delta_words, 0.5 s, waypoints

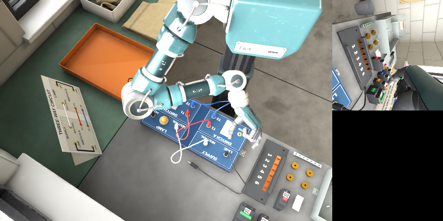R 225 951 327, -30 71 -63, 90 -1 -43, 48, tips 16 4 124, 15 90 124, 6 44 74, -10 40 66, -21 39 59. Base. Camera 1113, -4 90 43, 100 5 0

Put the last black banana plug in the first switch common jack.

R left 51 up 27 near 44 tipaway 21 ccw 22 tipright 5 close 14t500512488i500488489m500500499r500500500l501500499 B500500500
